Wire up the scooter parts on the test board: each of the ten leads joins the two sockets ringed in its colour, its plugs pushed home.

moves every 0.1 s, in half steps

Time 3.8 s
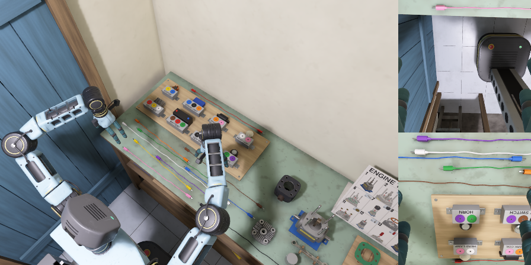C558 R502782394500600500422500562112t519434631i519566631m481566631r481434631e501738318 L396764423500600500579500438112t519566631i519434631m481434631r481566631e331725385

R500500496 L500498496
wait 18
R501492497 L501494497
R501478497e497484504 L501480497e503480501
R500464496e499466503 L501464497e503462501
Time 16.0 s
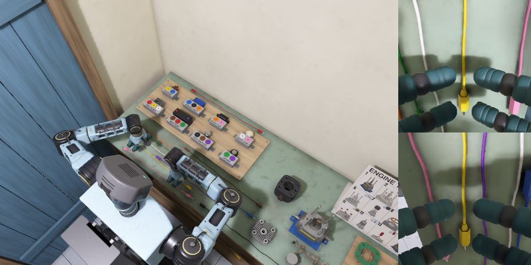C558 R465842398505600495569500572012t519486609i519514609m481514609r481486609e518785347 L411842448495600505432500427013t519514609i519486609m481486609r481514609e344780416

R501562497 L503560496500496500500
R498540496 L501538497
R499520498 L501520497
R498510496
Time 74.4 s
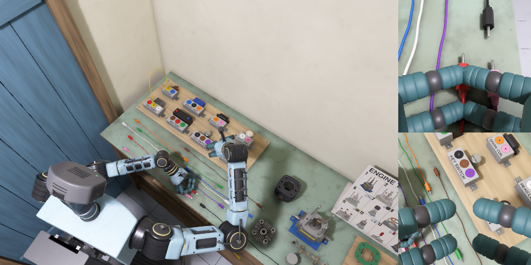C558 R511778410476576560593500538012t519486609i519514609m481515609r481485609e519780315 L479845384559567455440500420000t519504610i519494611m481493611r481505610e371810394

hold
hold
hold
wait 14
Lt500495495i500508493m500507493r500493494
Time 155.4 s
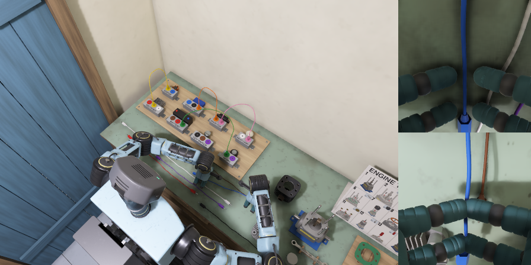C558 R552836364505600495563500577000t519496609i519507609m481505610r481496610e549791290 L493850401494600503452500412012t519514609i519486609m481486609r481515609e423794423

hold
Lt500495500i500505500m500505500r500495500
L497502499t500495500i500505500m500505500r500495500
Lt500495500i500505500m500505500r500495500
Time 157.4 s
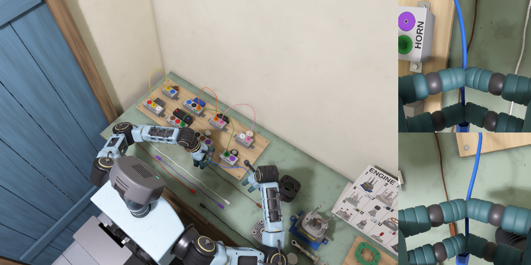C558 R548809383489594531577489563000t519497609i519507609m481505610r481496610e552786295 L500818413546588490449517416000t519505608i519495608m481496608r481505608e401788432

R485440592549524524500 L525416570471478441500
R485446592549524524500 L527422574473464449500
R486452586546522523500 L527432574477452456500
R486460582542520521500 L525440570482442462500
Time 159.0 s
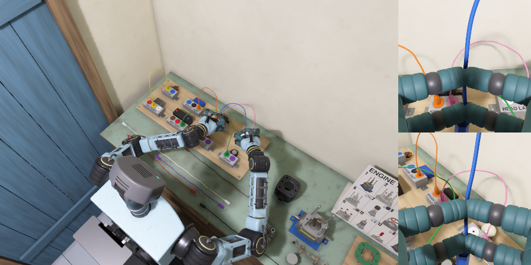C558 R541787432485536592598495518000t519497608i519507609m481505610r481496610e539802314 L513788454559534573576508436000t519505608i519495608m481495608r481505608e414801421

R488494547521512509500 L509486534513460482500e551498485
R490494541518510509500 L509490529509472482500e536496490
R490496532514508506500 L506494524506480486500e524496494
R493498522511504503500 L502496517505488488500
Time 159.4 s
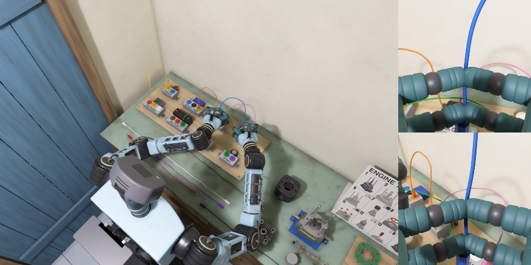C558 R540786440490524597599499511000t519497608i519507609m481505610r481496610e534804318 L515785461542523587590502456000t519505608i519495608m481495608r481505608e421801419

R495498512
R497498504503502501500
hold
L499500498
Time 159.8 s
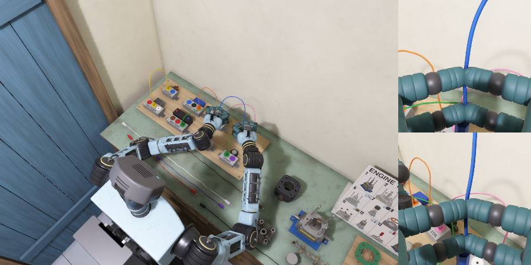C558 R540785442491521597600500510000t519497608i519507609m481505610r481496610e533805319 L515785462541521589591500458000t519505608i519495608m481495608r481505608e421801418

hold
hold
hold
B500503500
B500512500
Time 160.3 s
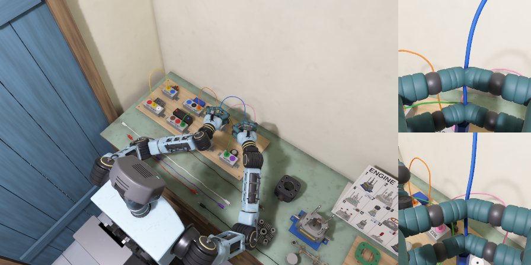C558 R540785442491521597600500509000t519497608i519507609m481505610r481496610e532805320 L515785462541521589591500458000t519505608i519495608m481495608r481505608e421801418

B500524500
B500535501
B500545501
B500553501
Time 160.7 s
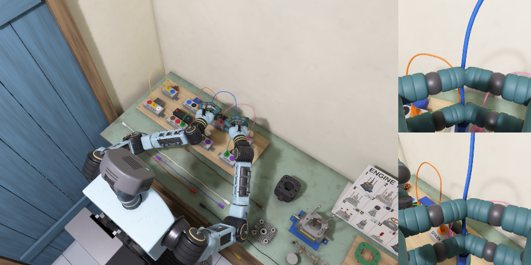C558 R528785451491521597600500510000t519497608i519507609m481505610r481496610e521805329 L504785471541521589591500458000t519505608i519495608m481495608r481505608e410801428

B500559501
B499562501
B499563501
B500563501
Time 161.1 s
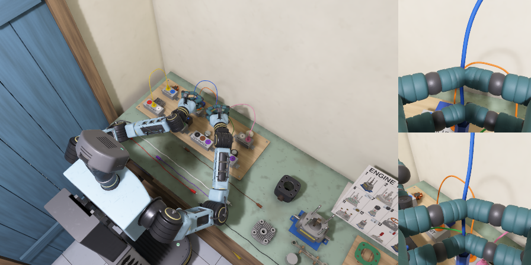C558 R510786466490521597600500510000t519497608i519507609m481505610r481496610e501805346 L486785486541521589591500459000t519505608i519495608m481495608r481505608e389801444

B500560501
B500554501
B500547501
B500538500
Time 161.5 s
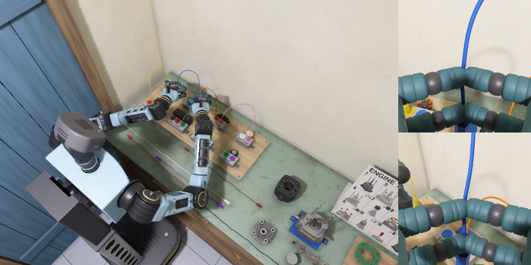C558 R488785485490521597599500510000t519497608i519507609m481505610r481496610e482805361 L463785504540521589591500459000t519505608i519495608m481495608r481505608e370801459

B500527500
B500515500
hold
hold
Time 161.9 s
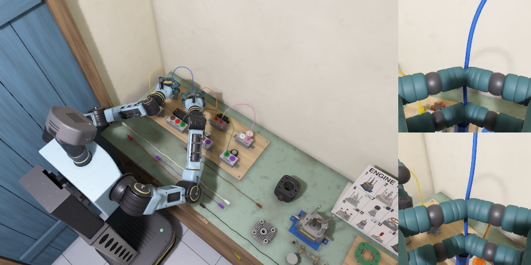C558 R482785489490521597599500510000t519497608i519507609m481505610r481496610e476805366 L457785509540521589591500459000t519505608i519495608m481495608r481505608e364801464

hold
hold
hold
hold
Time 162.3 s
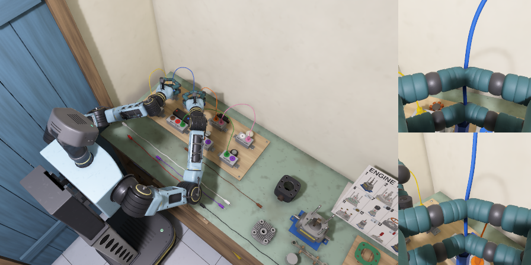C558 R483785489490521597599500510000t519497608i519507609m481505610r481496610e476805366 L458785508540521589591500459000t519505608i519495608m481495608r481505608e364801464

hold
hold
hold
Le508518480
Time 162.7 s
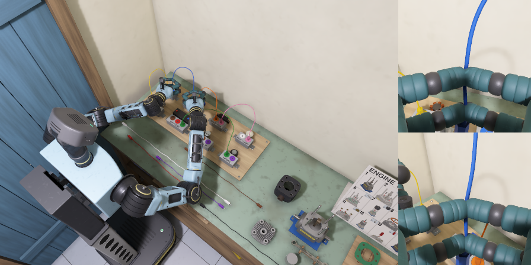C558 R482785489490521597599500510000t519497608i519507609m481505610r481496610e476805366 L458785508540521589591500459000t519505608i519495608m481495608r481505608e364801464

L499498498e518538452
Le525552428
Le531552412
Le532546411
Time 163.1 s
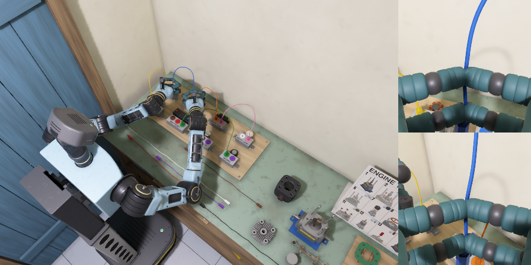C558 R482785489490521597599500510000t519497608i519507609m481505610r481496610e476805366 L458785508541521589591500458000t519505608i519495608m481495608r481505608e368808454

L496500500e524530433
hold
hold
hold
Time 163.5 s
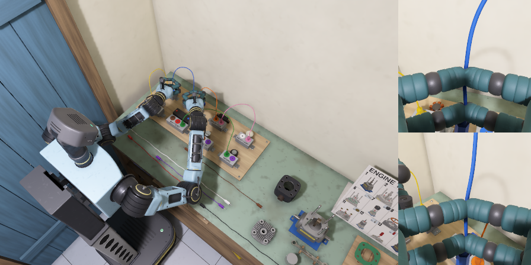C558 R483785489490521597599500510000t519497608i519507609m481505610r481496610e476805366 L458785508541521589591500459000t519505608i519495608m481495608r481505608e371812446

hold
hold
R491510518 L491510518500498500500
R483524541500502500500 L485524540
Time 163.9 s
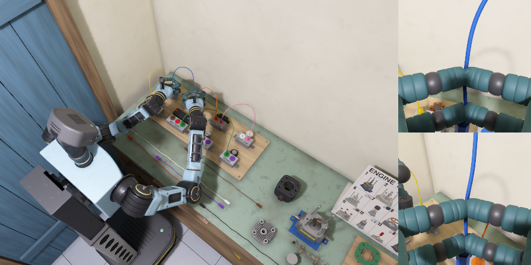C558 R482786490490521597599500510000t519497608i519507609m481505610r481496610e476805367 L457786510540521589591500459000t519505608i519495608m481495608r481505608e371812446

R476542567500512500500 L478544566495500496500
R472554585500524500500 L476558583492504489500
R469570595500530500500 L473572595489504488500
R466580599502528499500 L473580600492500489500e472498524
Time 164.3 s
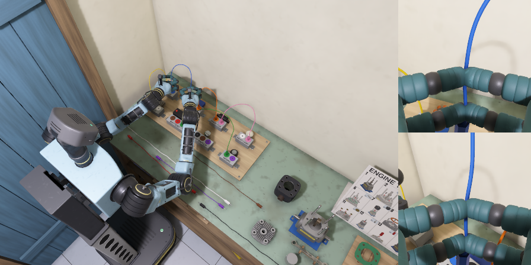C558 R479795503500521598600501500000t519497608i519507609m481505610r481496610e467806377 L454795522542522588591495458000t519505608i519495608m481495608r481505608e366813448

R463582589501506497500 L478580588498490496500e492492520
R465576570501484497500 L485574571505482506500
R480564549499474498500 L494562548508480511500
R501554529500476500500 L500550530508482511500
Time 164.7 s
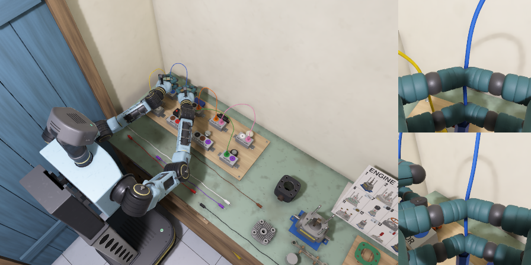C558 R472809518494521598600500506000t519497608i519507609m481505610r481496610e464799387 L451809537533522592594497467000t519505608i519495608m481495608r481505608e366812451

R510538515 L501536515506488508500
R508524507 L498526510
L498514505
R497504499 L498506501500498500500
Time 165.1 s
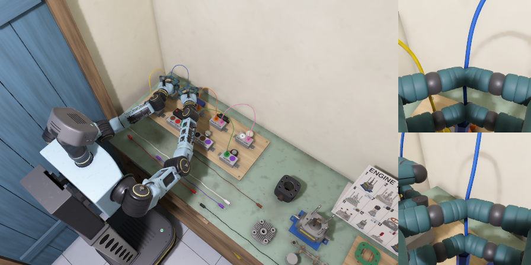C558 R473814520490520597599500510000t519497608i519507609m481505610r481496610e465794391 L451814539529521594596500471000t519505608i519495608m481495608r481505608e368811451

hold
hold
hold
hold
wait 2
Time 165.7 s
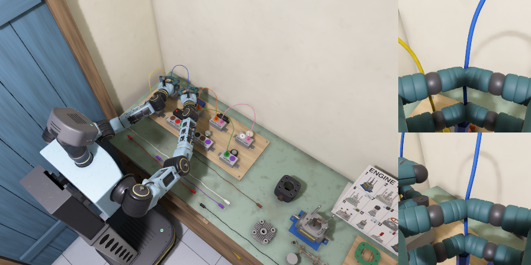C558 R473814520490521597600500510000t519497608i519507609m481505610r481496610e464794391 L451814539528521594596500471000t519505608i519495608m481495608r481505608e369810451

R498494492 L499496498
hold
R498496492 L500496496
hold
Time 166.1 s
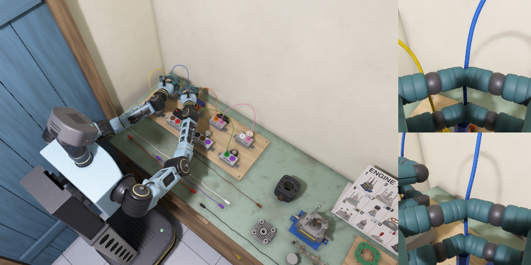C558 R473814519490521597600500510000t519497608i519507609m481505610r481496610e465794390 L451814539528521594596500471000t519505608i519495608m481495608r481505608e369810451

hold
L499498498
hold
R502502495 L502504499
R507514492 L508518503
R509522491 L512528505
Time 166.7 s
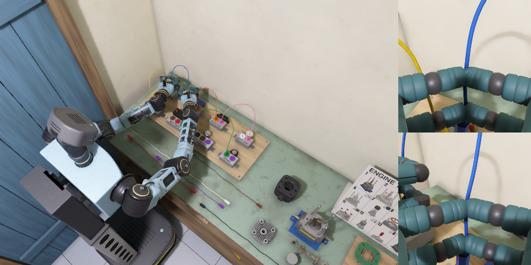C558 R474815519490521597599500510000t519497608i519507609m481505610r481496610e465794390 L452815539528521594596500471000t519505608i519495608m481495608r481505608e369810450

R507522492 L509526504
R500514496 L504516503
R498508496 L500508500
hold
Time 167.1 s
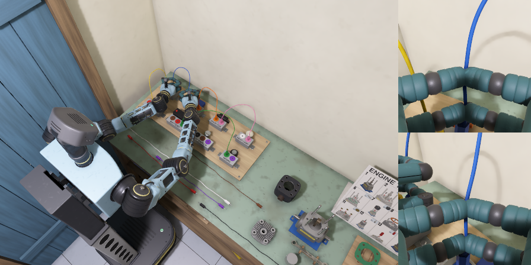C558 R475818519490521597599500510000t519497608i519507609m481505610r481496610e463795391 L453818540528521594596500471000t519505608i519495608m481495608r481505608e371809451

R498500496 L499502498
R499502498 L499502498
L500502500
R497502499 L500502500
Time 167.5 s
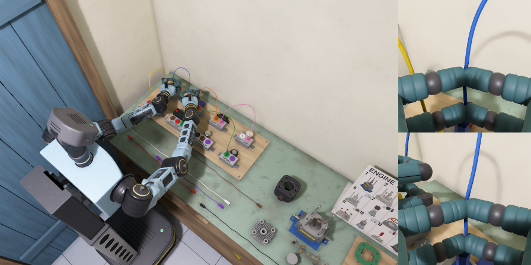C558 R475819519490521597599500510000t519497608i519507609m481505610r481496610e462795392 L453819540528521594596500471000t519505608i519495608m481495608r481505608e371809451

L500502500
R498502496 L499504498
R498504496 L497504499
R497504495 L496504497
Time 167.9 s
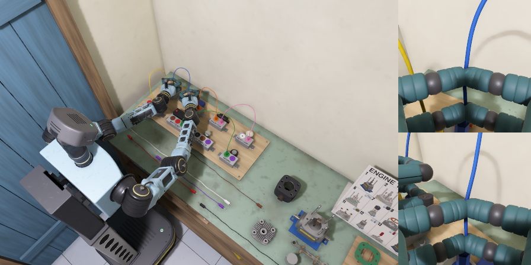C558 R475819519490521597599500510000t519497608i519507609m481505610r481496610e461794392 L453820541528520594596500471000t519505608i519495608m481495608r481505608e371809451

R495504491 L491504491
R494504489 L488504486
R494504488 L486504482
R494506488 L488504486t500484483
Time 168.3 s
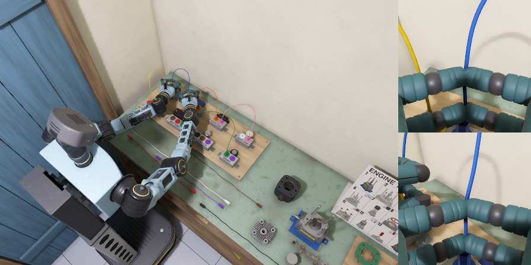C558 R474820518490521597600500510000t519497608i519507609m481505610r481496610e461796391 L452820539528521594596500471000t519505608i519495608m481495608r481505608e369811450

hold
hold
hold
hold
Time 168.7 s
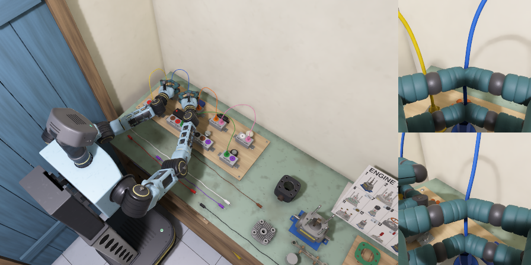C558 R474820518490521597600500510000t519497608i519507609m481505610r481496610e462796390 L451820538528521594596500471000t519505608i519495608m481495608r481505608e369811449

R502510499 L498510501
R500518500 L497518504
R499520498 L496520502
R497520495 L496518500
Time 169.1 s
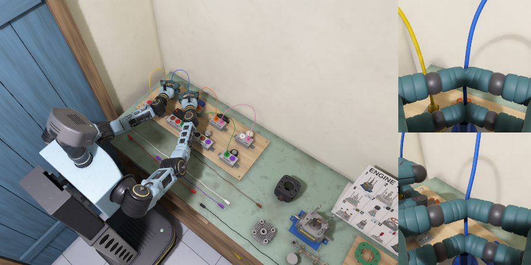C558 R474821518490520597599500510000t519497608i519507609m481505610r481496610e460796392 L451821538528520594596500471000t519505608i519495608m481495608r481505608e369811449

R502520495 L497520499
R504522498 L501522502
R505524502 L503524505
R502528504 L500528509
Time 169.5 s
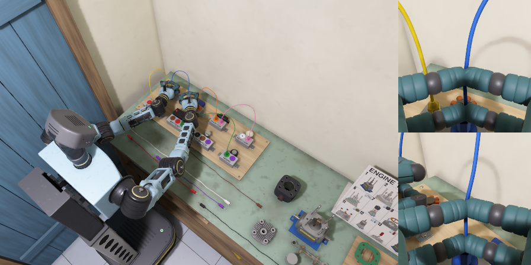C558 R474823517490520597599500510000t519497608i519507609m481505610r481496610e459795393 L451823538528520594596500471000t519505608i519495608m481495608r481505608e369811449

R499522503
R499522498 L497520504t500484484i500523473m500523473r500477472
Lt500485486i500521476m500521476r500478475
Lt500486487i500520479m500520479r500480478
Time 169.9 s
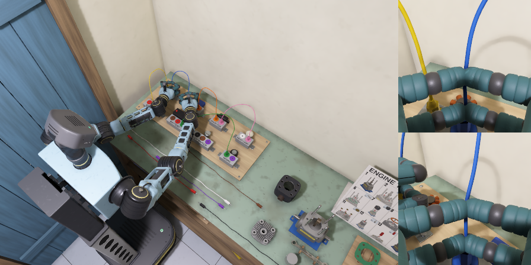C558 R474823518490520597599499510000t519497608i519507609m481505610r481496610e458794394 L451823538528520594596500471000t519505608i519495608m481495608r481505608e370811449

Lt500488489i500518482m500518482r500482481
Lt500489491i500516485m500516485r500483484
Lt500491493i500514488m500514488r500486487
Lt500492495i500512491m500512491r500488490
R502516499 L497516504t500494496i500509493m500509493r500490492
R502506499 L497506504t500496497i500506495m500506496r500493495
R499498498 L498500501t500498498i500504497m500503498r500496497
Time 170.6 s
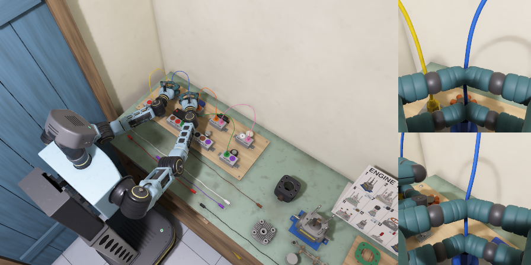C558 R474823518490521597599499510000t519497608i519507609m481505610r481496610e459795393 L451823538528520594596500471000t519506609i519494609m481495608r481506609e369811449

R498494496 L498496501
R497494495 L497494499t500497498m500504497r500495496
R497492495 L496492497i500505497m500505497r500494496
Lt500496497i500506496r500493495
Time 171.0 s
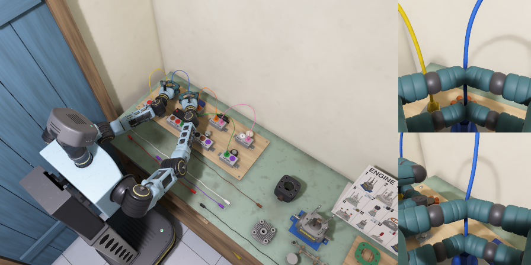C558 R474822518490521597600500510000t519497608i519507609m481505610r481495610e461796391 L451822538528521594596500471000t519506609i519494609m481495608r481507609e369812449

R495494496 Lm500506496
Lt500495497i500507495m500507495r500492494
Lr500491494
Lt500494496i500508494m500508494r500491493
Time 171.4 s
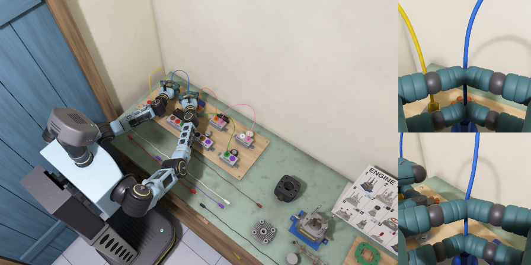C558 R474822518490521597600500510000t519497608i519507609m481505610r481495610e461797390 L451822538528521594596500471000t519506609i519494609m481495608r481507609e368812449

Lm500509494r500490493
Li500509493m500509493r500490492
Lt500494495i500510492m500510493r500489491
Lt500493495m500510492
Li500511491r500488490
Lt500493494m500511491
R497494495 Lt500492494i500512490m500512491r500487489
R497492495 Lm500512490
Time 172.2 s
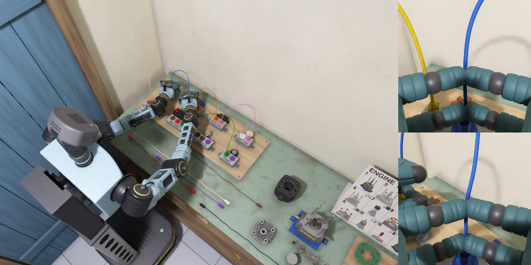C558 R474822518490521597600500510000t519497608i519507609m481505610r481495610e461797390 L451822538528521594596500471000t519506609i519494609m481495608r481507609e368812449

Lt500492493i500513489m500513490r500486488
Lt500491493m500513489
Li500514488r500485487
Lt500491492i500514487m500514488r500485486
Lt500490492i500515487r500484486
Lt500490491i500515486m500515486r500484485
Li500516485
Rr500525466 Lt500489491m500516486r500483484
Lt500489490m500516485r500483483
Li500517484m500517484r500482483
Li500517483r500482482
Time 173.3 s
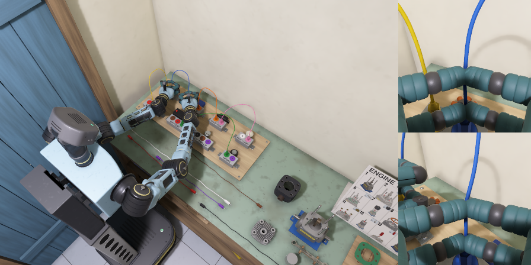C558 R474821518490520597600500510000t519497608i519507609m481505610r481495610e462797390 L451822538528521594596500471000t519506608i519495608m481495608r481506609e368812449

Lt500488489m500517483
Li500518482m500518483r500481481
Lm500518482r500481480
Lt500487488i500519481m500518481r500480480
Li500519480m500519481r500480479
Lm500519480r500480478
Lt500486487i500520479r500479478
Li500520478m500520479r500479477
Lt500486486m500520478
Li500521477r500479476
Lm500521477r500478475
Lt500485485i500521476m500521476
Li500521475r500478474
Lm500522475r500477473
Lt500484484i500522474
Lm500522474r500477472
Lt500484483i500522473m500522473r500477471
Li500523472
Li500523471m500523472r500476470
R498494496 Lt500483482m500523471r500476469
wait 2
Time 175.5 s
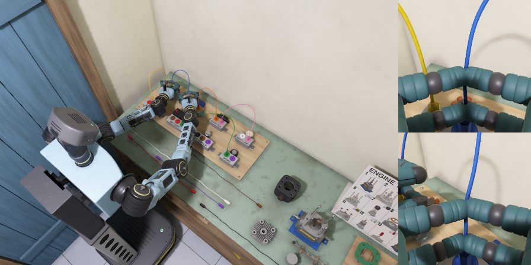C558 R474821518490521597600500510000t519497608i519507610m481505610r481495610e462797390 L451822538528521594596500471000t519505608i519495608m481496608r481506609e368812449

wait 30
Rt500515484i500476471m500477471r500523469 Lt500485485i500521475m500521475r500478473
Rt500506492i500486485m500487485r500513484 Lt500493492i500512487m500511487r500487486
Rt500494499i500501496m500503496r500497495 Lt500504499i500497498m500496498r500502497
Rt500489501i500508499m500510499r500491498 Lt500509501i500491501m500490501r500509500
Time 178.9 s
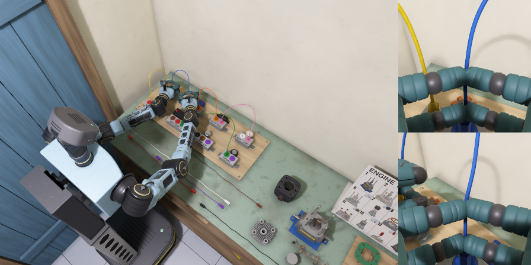C558 R474821518490521597600500510000t519495607i519507609m481505608r481494609e462797390 L451822538528521594596500471000t519507607i519495608m481495607r481506608e368812449

Rt500489502i500509500m500511500r500490499 Lt500509501i500489501m500489502r500510500
Rt500493502i500507502m500509502r500492502 Lt500506502i500492502r500509502
Rt500498501m500503501r500497501 Lm500497501r500503501
hold
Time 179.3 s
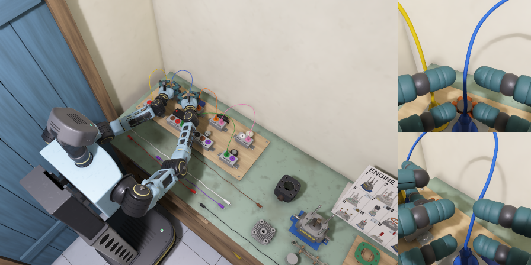C558 R474821518490521597600500510013t519485609i519514609m481515609r481485609e462797390 L451822538528521594596500471014t519515609i519485609m481485609r481516609e368812449

R502488486e526500484 L496488488i500501500e495500503
R501470463e560504455 L490472469e484508495
R496458446498498501500 L488458452500504509500t500499500
R488454434497496504500 L494450445504512525500
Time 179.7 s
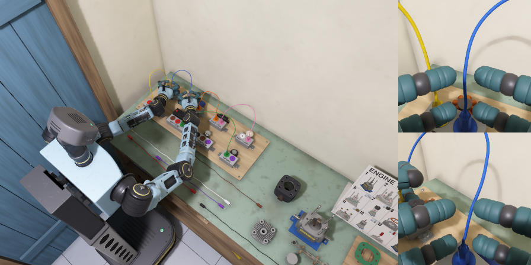C558 R474818515491521597600499509013t519486609i519515609m481515609r481485609e469797384 L450819536528521594596500471013t519515609i519486609m481485609r481515609e366813448

R480456431495494507500 L499450446504520543500
R474458433493492508500 L502454452505526556500i500499500
R469460433493490508500 L505458454502528564500
R467464432493490508500 L508462455499530568500e500480534
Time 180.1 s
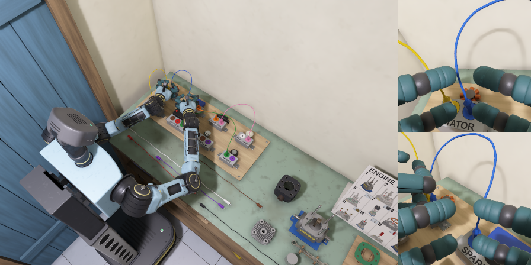C558 R471811503486524596599504513013t519486609i519515609m481515609r481486609e476801373 L450811526533528590587529459012t519514609i519486609m481485609r481515609e363814449

R461468430492490506500 L511466456495530568500
R458474429490490503500 L511470456491532568500
R454478429488488502500 L509472457487532566500
R451484428486488498500 L509474457484534565500
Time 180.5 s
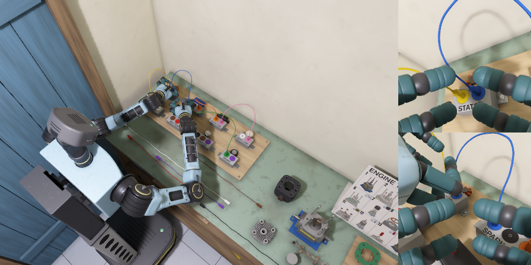C558 R464806491480529594598508519013t519486609i519515609m481515609r481486609e479803364 L452806518534546582560556444013t519514609i519485609m481485609r481515609e365809455

R447488429484488495500 L509476457481536562500
R447492429481488494500e520494465 L509478457477540559500
R444496428479488491500 L508478455473542557500
R444502428476488488500 L506480456472544555500
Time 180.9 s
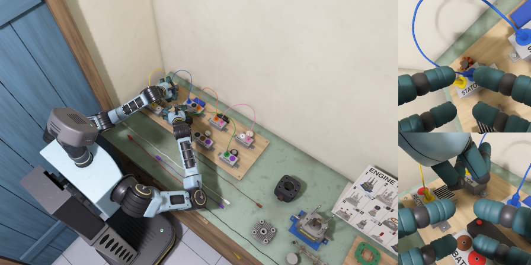C558 R456805481476537590597507523013t519486609i519515609m481515609r481486609e482803357 L454803512531564570528564429013t519514609i519485609m481485609r481515609e371802459

R443506430475488486500 L505480454471546552500
R443510430473488483500 L504480455470548550500
R444514432472488481500 L502480456470550545500
R445516434469488480500 L502480456470552543500
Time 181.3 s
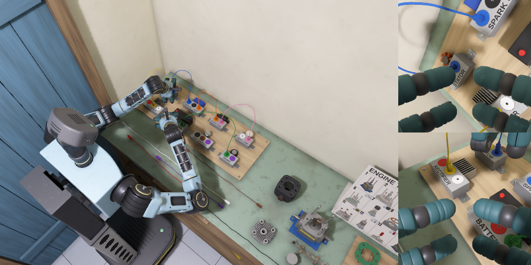C558 R446807467474554580596501530013t519486609i519515609m481515609r481486609e484802355 L455800503524585547483551416013t519514609i519485609m481485609r481515609e378793462

R449520437467488479500 L500482457469554539500
R451524440466490477500 L498482458469556536500
R454530443465490476500 L497482459471560535500e527440513
R455532444464490474500 L496482462475562534500e515430524
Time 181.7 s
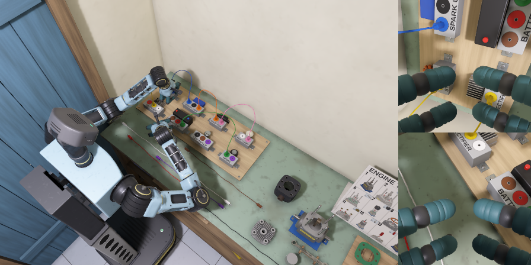C558 R438811456478571567593496535013t519486609i519515609m481515609r481486609e485800358 L455798495515596524446528421013t519514609i519485609m481485609r481515609e384784464

R461534451466490475500 L494486467477558530500e507424530
R467534459470492477500 L491490473480552526500e503428528
R474530468476494483500 L492494480483542524500e504438516
R483526477480496488500 L492500484489534522500e508452507
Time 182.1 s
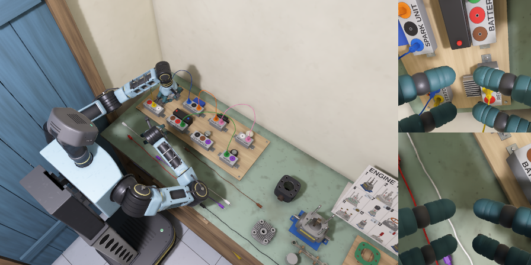C558 R432818449486584553591490541013t519486609i519515609m481515609r481486609e484799363 L454796489503600509420508440013t519514609i519485609m481485609r481515609e385773468

R489522483487496493500 L494504489494524514500e511466503
R494522488 L495508491497512508500e499484503
R494518492 L497508495e499492503
R495510496497500499500
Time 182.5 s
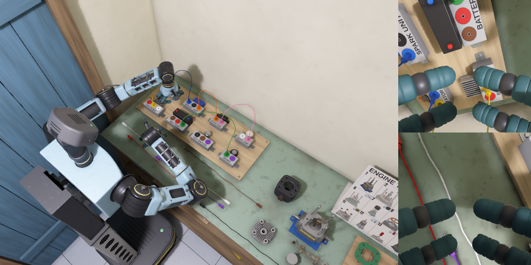C558 R431822446487587548590489543013t519486609i519515609m481515609r481486609e483800364 L454797488497600507414501449013t519514609i519485609m481485609r481515609e385769469

hold
L497500499
hold
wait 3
R500502500
